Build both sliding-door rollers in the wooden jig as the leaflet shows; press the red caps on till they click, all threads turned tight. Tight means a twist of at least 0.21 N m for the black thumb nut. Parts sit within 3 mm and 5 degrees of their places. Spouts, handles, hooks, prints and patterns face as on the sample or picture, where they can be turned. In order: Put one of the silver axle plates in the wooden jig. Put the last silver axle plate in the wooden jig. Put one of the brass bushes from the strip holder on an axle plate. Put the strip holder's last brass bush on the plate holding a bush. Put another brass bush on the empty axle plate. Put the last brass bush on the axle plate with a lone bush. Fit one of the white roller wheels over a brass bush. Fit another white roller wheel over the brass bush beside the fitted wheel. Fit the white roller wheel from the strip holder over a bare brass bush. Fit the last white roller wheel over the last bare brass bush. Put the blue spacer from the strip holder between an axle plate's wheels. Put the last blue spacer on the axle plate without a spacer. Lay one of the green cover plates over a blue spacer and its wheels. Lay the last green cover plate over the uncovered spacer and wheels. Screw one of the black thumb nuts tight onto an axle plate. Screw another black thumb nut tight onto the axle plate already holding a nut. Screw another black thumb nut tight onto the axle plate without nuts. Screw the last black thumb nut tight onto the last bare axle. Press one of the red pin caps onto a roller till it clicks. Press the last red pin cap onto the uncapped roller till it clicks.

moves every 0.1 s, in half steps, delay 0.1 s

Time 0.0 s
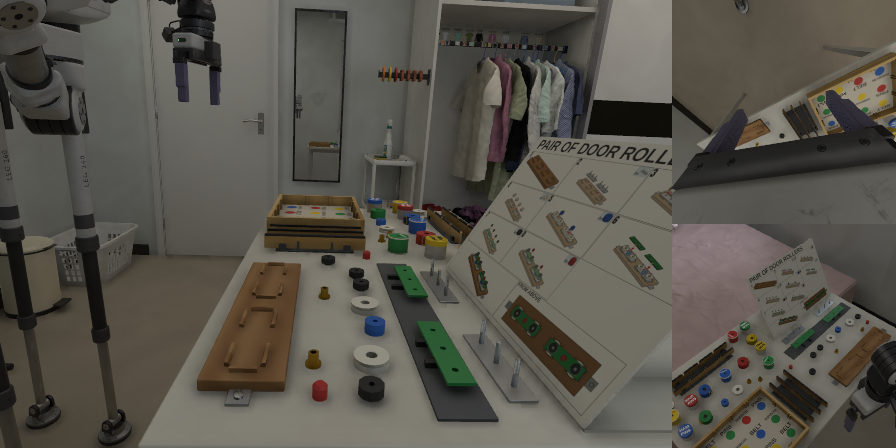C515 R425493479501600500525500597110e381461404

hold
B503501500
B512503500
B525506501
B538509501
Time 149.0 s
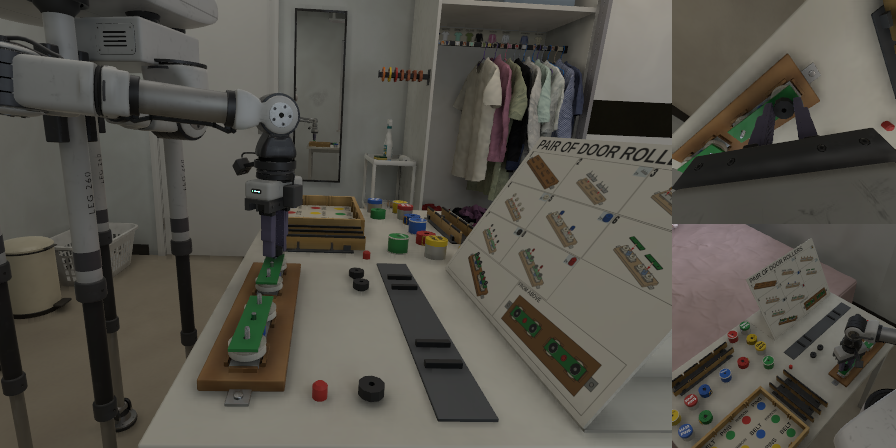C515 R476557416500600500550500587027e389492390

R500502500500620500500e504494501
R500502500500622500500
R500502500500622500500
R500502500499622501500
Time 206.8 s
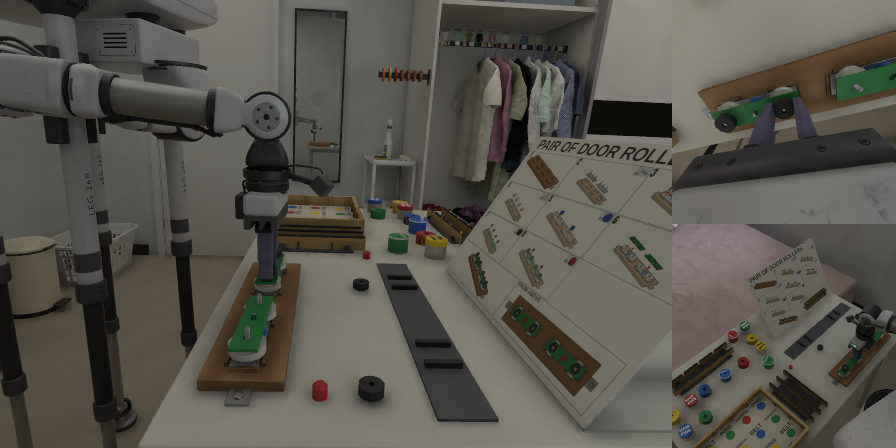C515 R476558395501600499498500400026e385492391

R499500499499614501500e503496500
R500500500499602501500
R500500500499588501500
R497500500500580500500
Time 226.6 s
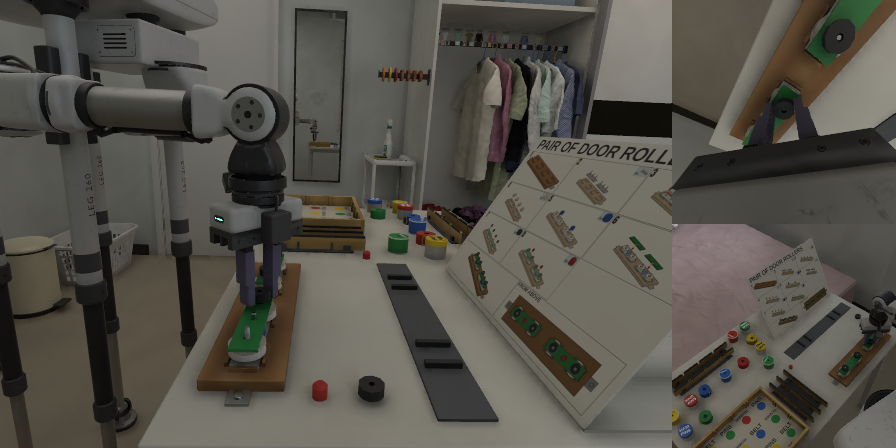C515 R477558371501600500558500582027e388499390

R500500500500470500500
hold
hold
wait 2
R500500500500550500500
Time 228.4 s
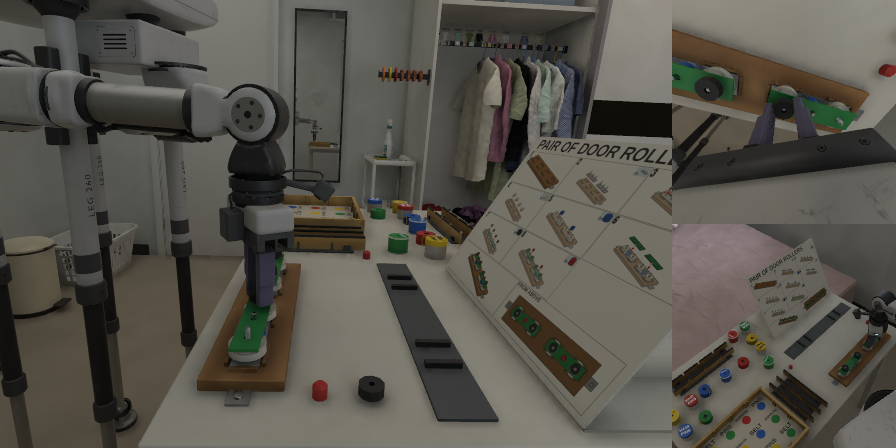C515 R477558371501600499552499415026e388497390

R500500500500624500500
R500500500501624499500
R500500500501624499500
R500500500503622500500e500500500
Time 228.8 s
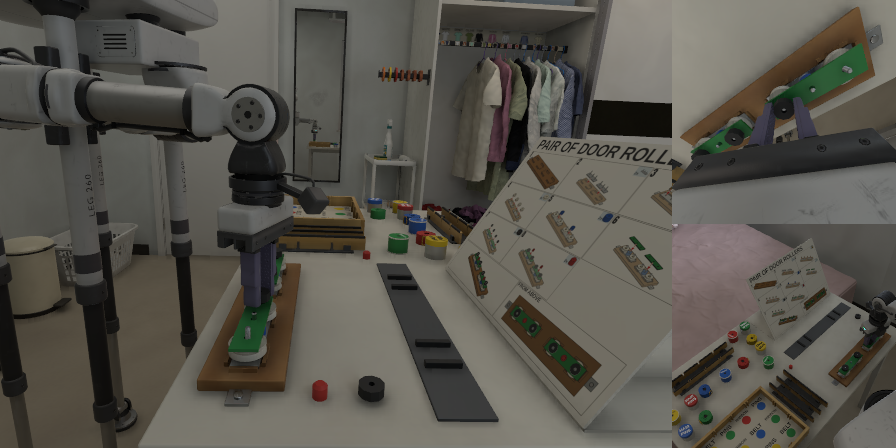C515 R477558371501600499457500410026e388496390

R500500500501622501500
R500500500501624501500
R500500500500624500500
R500500500500624500500
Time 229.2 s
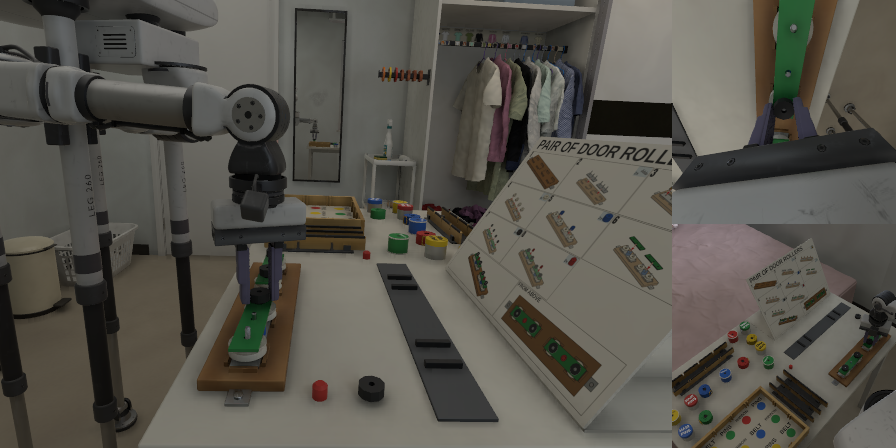C515 R477558371501600499403501475026e388495390

R500500500500624500500e500498500
R500500500500624500500
R500500500501624499500
R500500500501624499500
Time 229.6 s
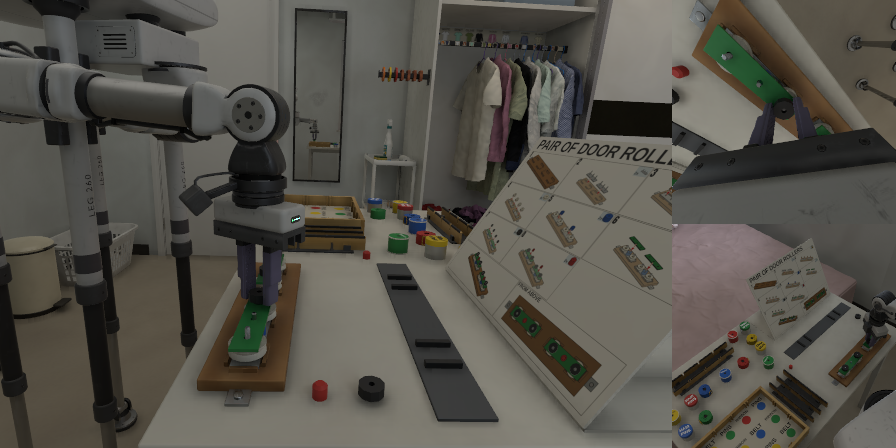C515 R477558371501600499419501559026e388494390

R500500500500608500510
R500500500500526500507
R500500500500436500500
R500500500500386500500
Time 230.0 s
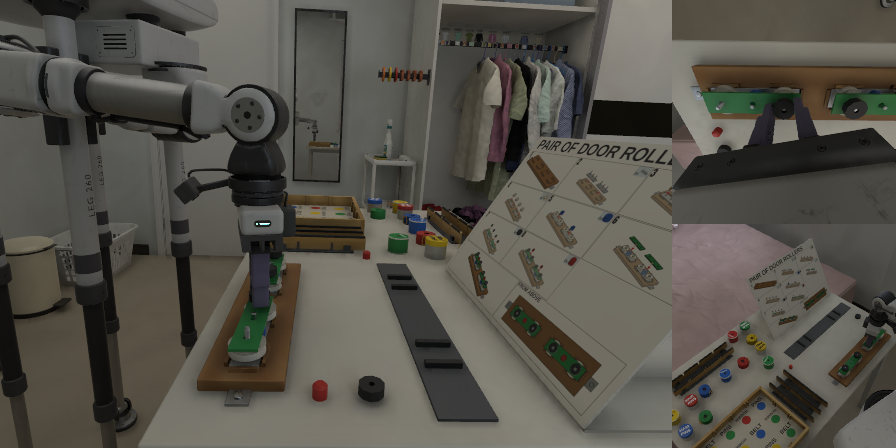C515 R477558371501600499473501596027e388492391

R500500500500376500500e499516499
R500500500499376499500
R500500500499378499500
R500500500497378500500
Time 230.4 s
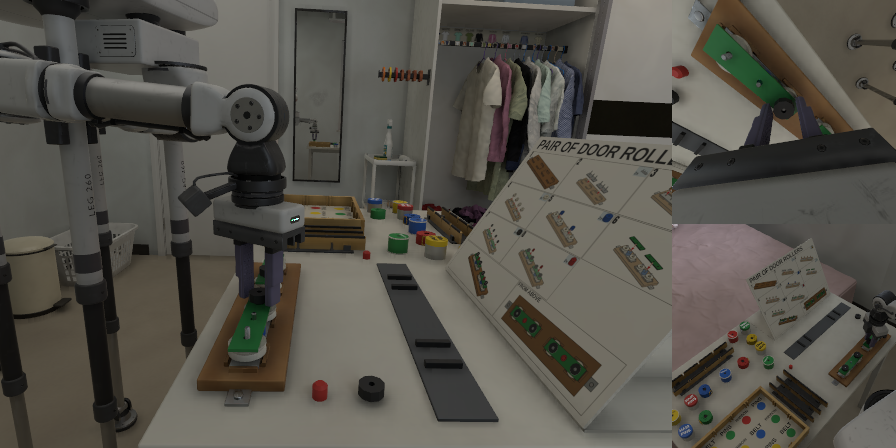C515 R477558371501600500408501540033e388494390

R500500500499376501500
R500500500500376500500
R500500500500376500500
R500500500500376500500
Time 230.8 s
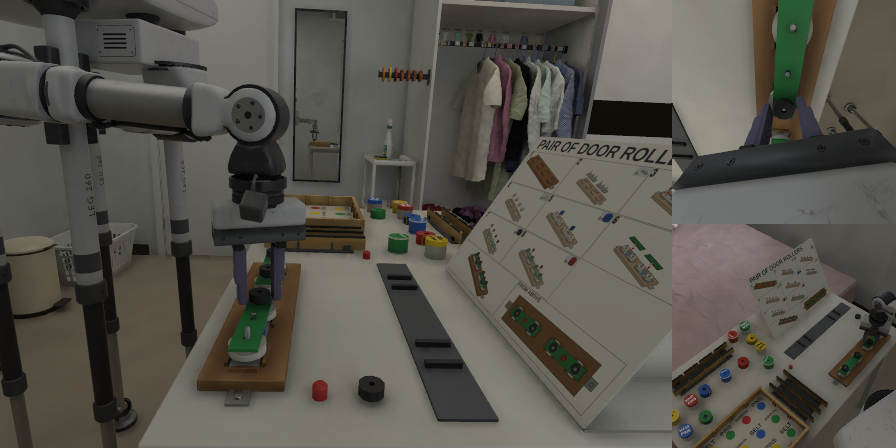C515 R477558371501600499406501465033e388495390

R500500500500376500500e497512500
R500500500499378499500
R500500500499378499500
R500498500500376500500
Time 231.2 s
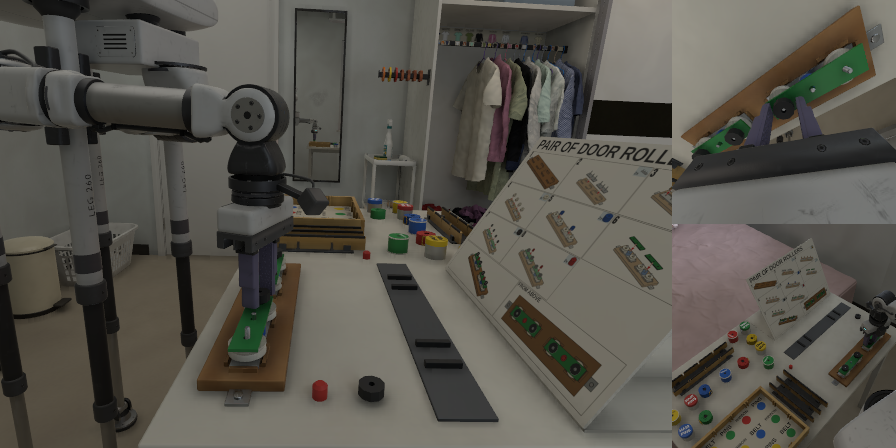C515 R477558371501600500467500406033e388497390

R500500500500376500500
R500500500500376500500
R500500500499378499500
R500500500499378499500
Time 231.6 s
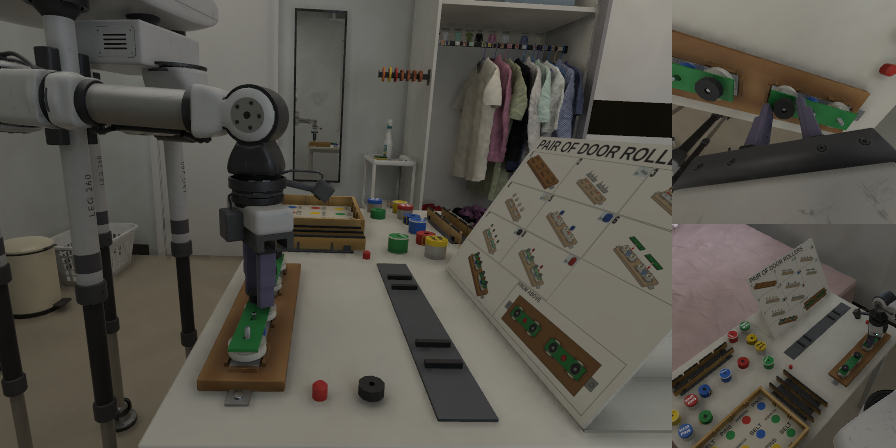C515 R477558371501600500561499421033e388497390

R500500500500376500500
R500500500499376501500e504508499
R500500500499376501500
R500500500500378500500
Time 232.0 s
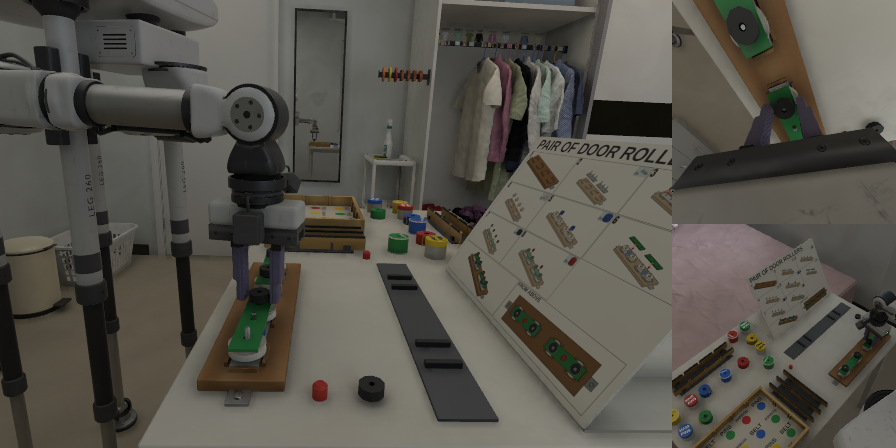C515 R477558371501600500600499496033e388498390

R500500500500378500467
R500500500500376500500
R501500501500384500500
R500500500500426500500
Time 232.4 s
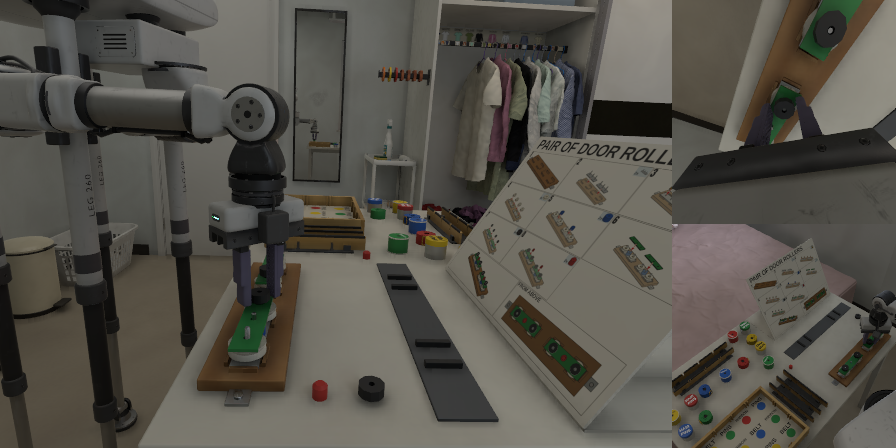C515 R477558371501600499567500575033e388499390

R500500500500470500500
hold
hold
hold
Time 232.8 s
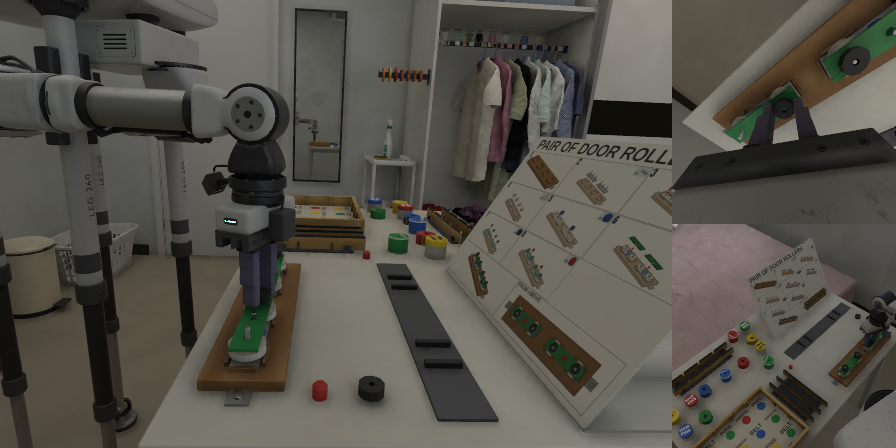C515 R477558371501600500538500592027e388499390

hold
R500500500500550500500
R500500500500598500500e500502500
R500500500500622500500
R500502500500622500500
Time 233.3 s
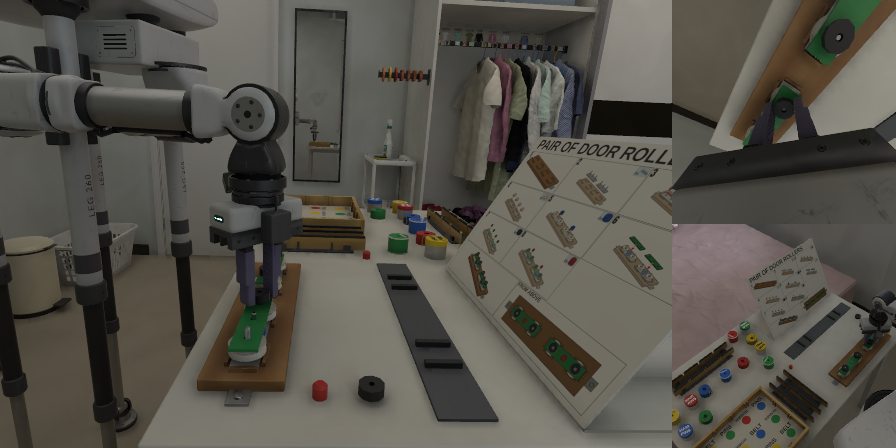C515 R477558371501600499574500567027e388499390

R500502500500624500500
R500502500500624500500
R500502500501624499500e500502500
R500502500501622499500
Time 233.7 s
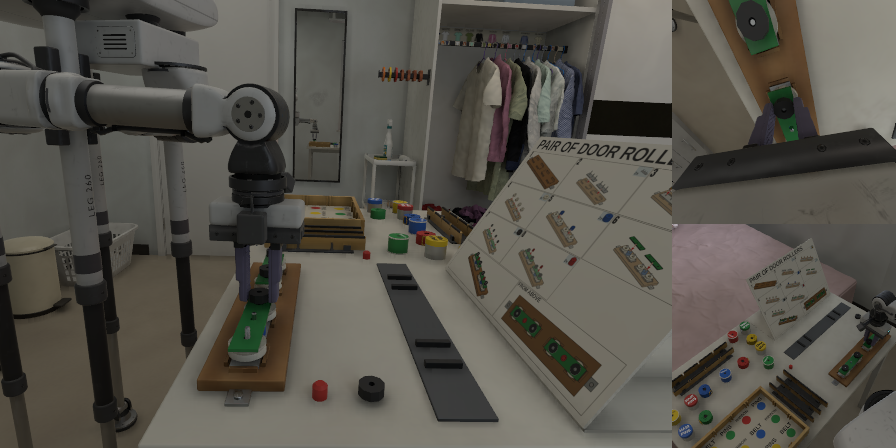C515 R477558371501600499599499486027e388498390

R500502500503622500500
R500502500501624501500
R500502500500624500500
R500502500500624500500e500502500
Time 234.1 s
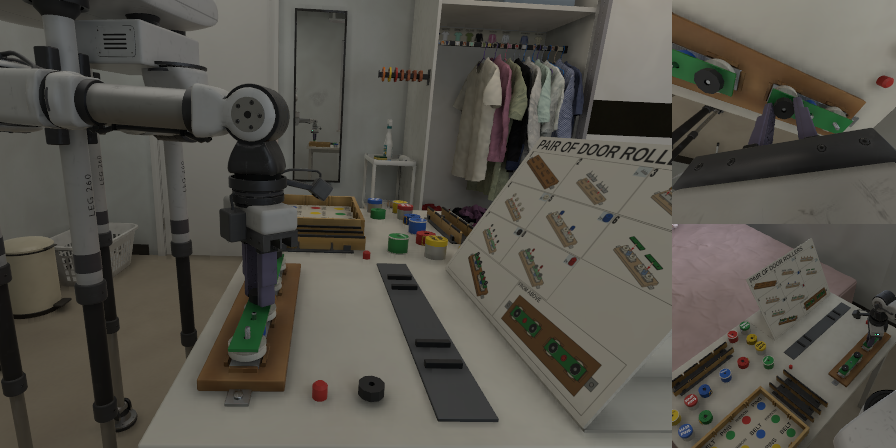C515 R477558371501600499552499415027e388497390

R500502500500624500500
R500502500501624501500
R500502500503622500500
R500502500500622500500
